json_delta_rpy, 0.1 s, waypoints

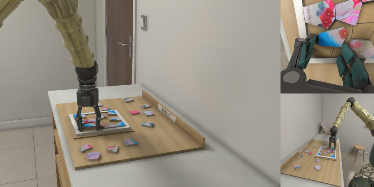R 597 -149 846, 0 0 -100, 95 -31 0, 58. Camera 365 -1326 1342, 34 89 -29, 94 -35 2

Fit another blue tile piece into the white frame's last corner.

{"arm": {"position": {"x": -0.1, "y": -0.3, "z": -0.6}, "rotation": {"roll": 0.4, "pitch": 0.1, "yaw": 0.3}, "grip": 0.42}}
